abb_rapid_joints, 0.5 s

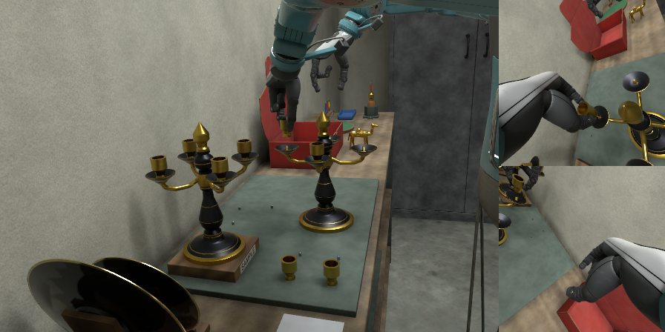R joints 126 75 -114 121 80 -57 31, 470 -302 263, 0 0 -100, 95 32 0, 28, tips 15 17 124, 15 76 125, 6 44 74. L joints 111 22 -107 97 84 -43 30, 514 -14 229, 1 -1 -100, -63 78 -1, 11, tips 15 -28 124, 15 -63 125, 6 -45 63. Torso joints 318. Camera 288 810 408, 34 -89 -30, -94 -33 -8
T_ROB_R: MoveAbsJ [125.7,75.0,-114.2,121.0,80.3,-56.8,31.0], vmax, fine, tool0;
T_ROB_R: g_MoveTo 27.9;
T_ROB_R: Set_thumb [15.0,17.1,124.3];
T_ROB_R: Set_index [15.1,76.1,125.4];
T_ROB_R: Set_middle [6.1,43.7,73.8];
T_ROB_L: MoveAbsJ [110.9,21.9,-107.0,96.7,83.7,-43.0,30.2], vmax, fine, tool0;
T_ROB_L: g_MoveTo 11.0;
T_ROB_L: Set_thumb [15.3,-27.7,124.2];
T_ROB_L: Set_index [15.2,-62.7,125.3];
T_ROB_L: Set_middle [6.2,-44.7,63.2];
Set_torso [317.6];

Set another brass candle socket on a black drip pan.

T_ROB_R: Set_thumb [15.2,16.7,124.4];
T_ROB_R: Set_index [15.5,76.8,125.4];
T_ROB_R: Set_middle [5.8,43.9,73.4];
T_ROB_L: MoveAbsJ [109.0,22.5,-108.0,97.5,79.6,-40.8,32.2], vmax, fine, tool0;
T_ROB_L: g_MoveTo 0.0;
T_ROB_L: Set_thumb [17.2,-45.4,119.1];
T_ROB_L: Set_index [18.2,-44.0,118.6];
T_ROB_L: Set_middle [6.2,-44.8,63.1];
